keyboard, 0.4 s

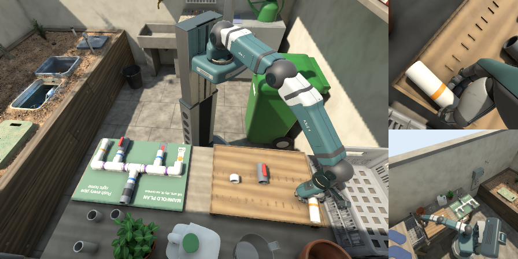R 473 766 220, 59 80 -12, -78 60 16, 37, tips 15 21 124, 24 72 125, 6 73 125. Base. Camera 1732, -2 79 61, 100 2 0

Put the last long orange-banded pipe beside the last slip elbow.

> f2
